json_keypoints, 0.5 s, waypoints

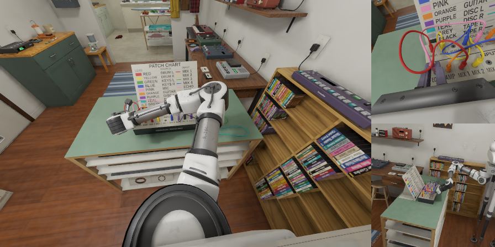R 760 204 872, 79 0 -61, 0 -100 0, 13. Base. Camera 248 -10 1359, 66 -8 -75, -12 -99 0
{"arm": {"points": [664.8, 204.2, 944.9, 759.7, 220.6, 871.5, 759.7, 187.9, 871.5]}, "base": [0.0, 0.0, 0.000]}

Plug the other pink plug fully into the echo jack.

{"arm": {"points": [668.8, 203.5, 935.5, 763.7, 213.5, 862.1, 763.8, 193.5, 862.1]}}
